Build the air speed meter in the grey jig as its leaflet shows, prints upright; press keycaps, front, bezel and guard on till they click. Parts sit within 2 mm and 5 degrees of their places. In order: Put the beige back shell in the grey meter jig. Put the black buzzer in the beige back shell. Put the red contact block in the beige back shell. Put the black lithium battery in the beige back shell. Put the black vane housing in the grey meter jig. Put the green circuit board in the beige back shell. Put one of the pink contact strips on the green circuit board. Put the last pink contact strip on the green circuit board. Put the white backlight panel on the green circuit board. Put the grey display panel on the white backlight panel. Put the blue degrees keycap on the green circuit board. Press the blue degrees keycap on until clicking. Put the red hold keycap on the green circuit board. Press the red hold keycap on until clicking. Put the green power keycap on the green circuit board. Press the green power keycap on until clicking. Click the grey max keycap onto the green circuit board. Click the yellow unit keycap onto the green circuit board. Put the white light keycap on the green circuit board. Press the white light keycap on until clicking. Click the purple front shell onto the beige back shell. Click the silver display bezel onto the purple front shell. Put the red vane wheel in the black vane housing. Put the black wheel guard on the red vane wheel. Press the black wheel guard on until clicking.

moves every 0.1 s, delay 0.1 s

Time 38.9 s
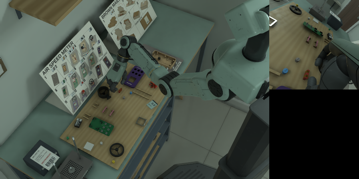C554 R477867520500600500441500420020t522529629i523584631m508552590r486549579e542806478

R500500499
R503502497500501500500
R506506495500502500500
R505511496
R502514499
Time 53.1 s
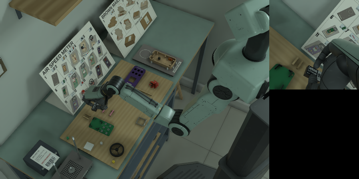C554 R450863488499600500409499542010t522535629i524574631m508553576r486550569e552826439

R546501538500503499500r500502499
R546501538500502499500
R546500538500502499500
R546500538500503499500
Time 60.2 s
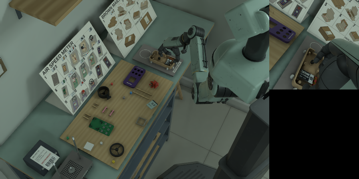C554 R548862568497600494416500555062t523508648i524610650m506569633r487548580e579818474

Rt497491498i505505499m502528502
Rm501511499
hold
R497498498500501500500t500504501i500495501m500495500
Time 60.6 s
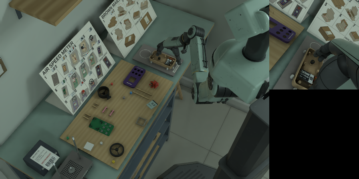C554 R548862568497600494416500555115t520487648i530625649m508623650r487548580e579818474

R490495494500505500500t500507501i500491501m500490500
R481495488500509500500t500510501i500489500m500488500
R469497482500514500500t500510500i500490500m500489500
R461499477501519499500t499510500i500496500m500495500
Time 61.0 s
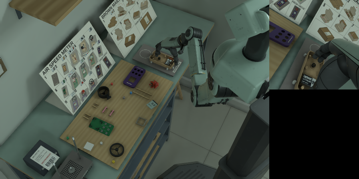C554 R543861566496600495421500561101t520494649i530615650m508615650r487548580e578820470

R457500474501521499500t499504500i500496500m500496500
R455500473501521499500t500504500i500496500
R455500474501521499500t500506500i500498500m500497500r500500499
R456500474501521500500t501500500m500499500r500500499
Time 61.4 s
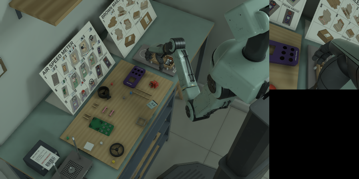C554 R525860555497600497443501582086t519503649i530608650m508608650r487548580e571826455

R457500474500521500500t500501500i501500500r500501500
R457500475500521500500t500499500i500499500r500500501
R455500475501521499500
R455501474500522499500i500499500
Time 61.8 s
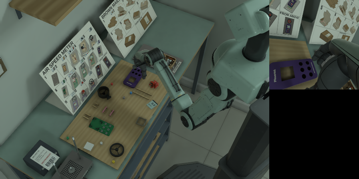C554 R507860545497600498469500595083t520505649i531608650m508607650r487549579e565827447

R454501473500522499500
R452500472500523499500
R450499471499524499500
R449499471499524499500
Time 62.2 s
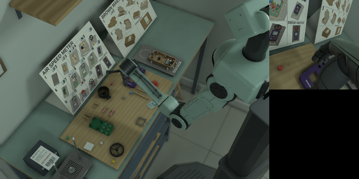C554 R484861531498600501508500600082t520505649i531607650m508607650r487548580e552824448

R452500473500523499500
R458500476499520500500
R467499481499516500500
R477499487499511500500
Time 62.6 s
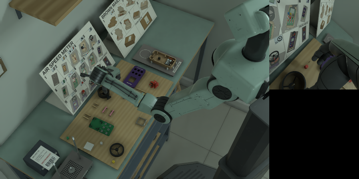C554 R463861519499600501542500591082t520505649i531607650m508607650r487548580e531814450

R486499492499507500500
R494499496
hold
hold
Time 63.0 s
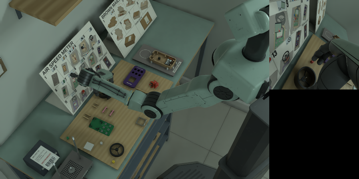C554 R456860515500600500553500585082t520505649i531607650m508607650r487548580e522808451

hold
R500503501
R500507501
R500510500
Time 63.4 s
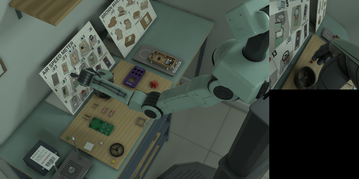C554 R456861515500600500553500585082t520505649i531607650m508607650r487548580e522808451

R500513500
R500514500
R500514500
R500511500
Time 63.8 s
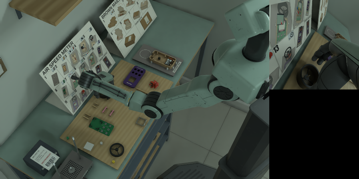C554 R456866515500600500553500585082t520505649i531607650m508607650r487548580e522808451

R500507500
hold
R500501500
hold
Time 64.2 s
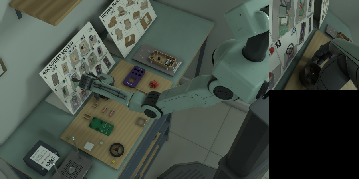C554 R456870515500600500553500585082t520505649i531607650m508607650r487548580e522808451

R501500500
hold
Rt500501500i500499500m500498500
Rt500505500i500495500m500495500
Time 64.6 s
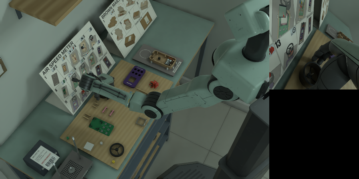C554 R456870515500600500553500585082t520505649i531607650m508607650r487548580e522808451

Rt500508500i500492500m500492500
Rt500510500i500490500m500490500
Rt500511500i500490500m500489500
Rt500510500i500489500m500489500
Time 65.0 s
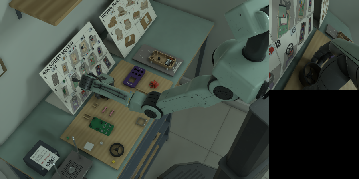C554 R456870515500600500553500585066t520513649i531599650m508598650r487548580e522808451

Rt500498500i500498500m499500500
Rt500504499m500499499r500500499
Rt501511499i499498500m500498499r500500496
Rt501514499i499496499m500495499
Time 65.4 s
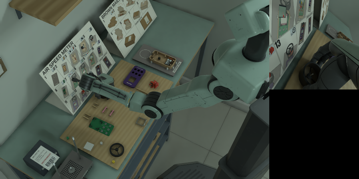C554 R456870515500600500553500585060t520515649i531594650m508594650r487548579e522808451

R500499500t500512499i499495499r500500496
R500494500t500513499i500492499m500492499r500500497
R501488501r500500497
R505480507r500500497
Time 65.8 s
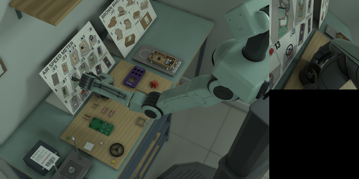C554 R456868515500600500553500585058t520516649i531594650m508594650r487548574e522808451

R512475515500499500500r500501497
R523481529500496500500
R534491541500494500500r500501497
R538498547500493500500
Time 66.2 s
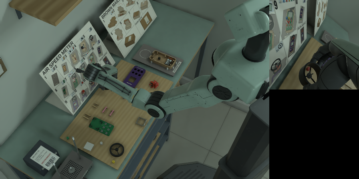C554 R464860525500600500549500587058t520516649i531593650m508594650r487549571e526810453

R539500548500493500500
R539500548500493500500r500501498
R539500548501493500500
R538500548501494500500
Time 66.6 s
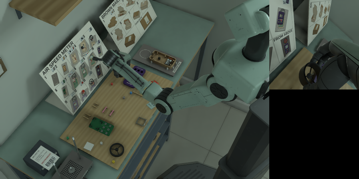C554 R479859544499600499540501591058t520516649i531593650m508594650r487550568e537814460

R538500547501494500500
R538500548501493500500
R538500548501493500500
R538499547501494500500
